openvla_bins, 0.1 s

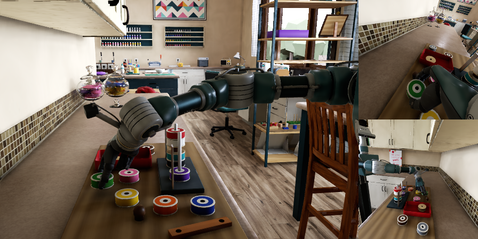R -190 146 770, -40 91 14, -18 -22 96, 49, tips 15 15 124, 24 79 125, 6 79 125, -10 41 57, -21 41 51. Base. Camera 366, 0 -98 -22

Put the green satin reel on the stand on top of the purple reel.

132 119 127 128 129 128 91 128 128 128 128 128 128 128 128 128 128 128 128 128 128 128 128 128 128
